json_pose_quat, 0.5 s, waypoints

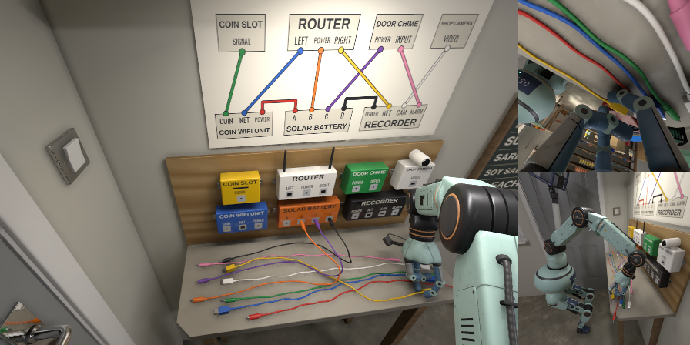R 372 -301 779, -49 6 -87, -1 -100 -7, 25, tips 0 29 102, 11 8 147, -17 10 147. Base. Head -8 34. Camera 69 198 1428, 82 -11 -56, -13 -99 0
{"arm": {"position": [0.372, -0.301, 0.779], "rotation": [0.035, -0.967, -0.006, 0.251], "gripper": 0.025, "thumb": [0.000, 0.029, 0.102], "index": [0.011, 0.008, 0.147], "middle": [-0.017, 0.010, 0.147]}, "base": [0.000, 0.000, 0.000], "head": [-0.132, 0.595]}

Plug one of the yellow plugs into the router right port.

{"arm": {"position": [0.381, -0.308, 0.809], "rotation": [0.017, -0.982, -0.023, 0.187], "gripper": 0.028, "index": [0.015, 0.007, 0.147], "middle": [-0.017, 0.010, 0.146]}, "base": [-0.001, 0.000, 0.000], "head": [-0.131, 0.597]}
